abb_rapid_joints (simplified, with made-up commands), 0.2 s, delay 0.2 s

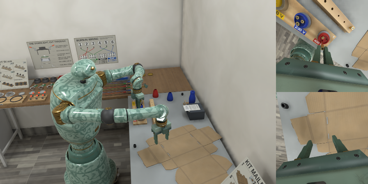R joints 113 5 -109 37 -103 105 -140, 682 -117 110, 0 0 -100, 68 73 0, 66. L joints 108 45 -83 122 138 -120 -14, 438 167 135, -1 0 -100, 74 -67 0, 11. Torso joints 210. Base. Camera 941 -1133 1045, -31 81 -49, 94 32 -6
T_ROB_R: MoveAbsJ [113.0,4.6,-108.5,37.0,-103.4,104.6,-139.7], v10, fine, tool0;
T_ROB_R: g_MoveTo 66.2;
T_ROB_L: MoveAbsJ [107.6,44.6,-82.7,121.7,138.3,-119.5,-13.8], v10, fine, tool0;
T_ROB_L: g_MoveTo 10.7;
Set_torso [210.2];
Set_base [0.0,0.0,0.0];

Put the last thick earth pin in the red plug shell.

T_ROB_R: MoveAbsJ [113.0,4.6,-108.5,37.1,-103.4,104.6,-139.7], v10, fine, tool0;
T_ROB_L: MoveAbsJ [104.9,44.5,-82.9,122.1,134.9,-118.3,-14.3], v60, fine, tool0;
T_ROB_L: g_MoveTo 0.0;
Set_base [-0.1,0.0,0.0];
